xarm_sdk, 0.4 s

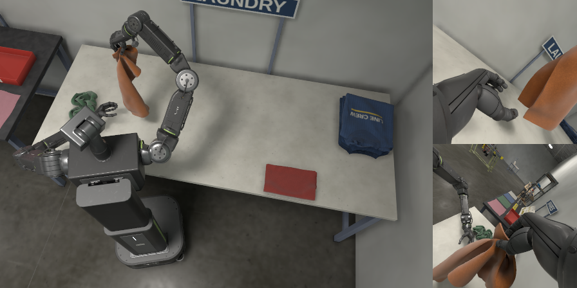R 501 -88 1362, 2 8 -100, 21 97 8, 0, tips 17 34 104, 13 49 106, 3 46 104, -11 41 102, -23 42 92. L 488 36 951, -6 -100 -7, -100 6 0, 48, tips 13 -10 104, 18 -70 105, 3 -71 105, -11 -70 102, -23 -69 93. Base. Camera -549 -325 2467, 44 -9 -89, -15 -99 2
right.set_servo_cartesian([501.3, -87.6, 1361.9, 175.2, -0.1, 167.9])
right.set_gripper_position(3)
right.move_thumb(17.2, 34.1, 103.8)
right.move_index(13.3, 48.6, 105.6)
right.move_middle(3.5, 45.6, 104.4)
right.move_ring(-11.0, 41.3, 102.2)
right.move_little(-23.4, 42.5, 92.2)
left.set_servo_cartesian([487.6, 36.5, 951.3, 180.0, -86.2, -93.1])
left.set_gripper_position(503)
left.move_thumb(12.7, -10.5, 104.4)
left.move_index(17.7, -70.4, 105.3)
left.move_middle(3.2, -71.0, 105.1)
left.move_ring(-10.9, -70.4, 102.1)
left.move_little(-22.5, -69.1, 93.2)
base.move(0.0, 0.0, 0.0)

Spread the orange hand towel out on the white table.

right.set_servo_cartesian([501.1, -87.8, 1362.1, 175.2, -0.1, 168.0])
right.set_gripper_position(0)
right.move_thumb(16.1, 60.3, 89.7)
right.move_index(16.7, 31.1, 98.0)
right.move_middle(4.0, 39.1, 101.5)
right.move_ring(-11.0, 41.7, 102.2)
right.move_little(-23.4, 42.4, 92.2)
left.set_servo_cartesian([471.2, -20.6, 937.4, 182.5, -88.1, -99.3])
left.set_gripper_position(412)
left.move_thumb(12.3, -13.3, 104.7)
left.move_index(17.7, -65.4, 105.3)
left.move_middle(3.2, -65.4, 105.6)
left.move_ring(-10.9, -66.4, 102.1)
left.move_little(-23.4, -68.5, 92.4)
base.move(0.1, 0.1, 0.0)
